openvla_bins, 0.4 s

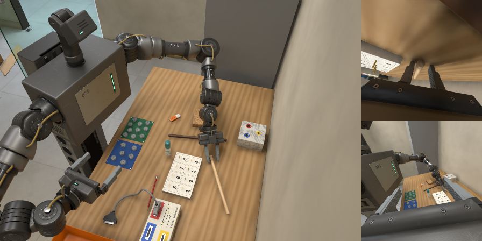R -242 132 886, 45 -58 68, 89 29 -35, 110. L 149 176 1346, 11 99 10, 99 -13 12, 35. Base. Camera 1145, 0 -66 -75

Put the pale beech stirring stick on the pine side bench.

128 128 128 128 128 128 255 129 112 117 141 142 129 96 128 128 128
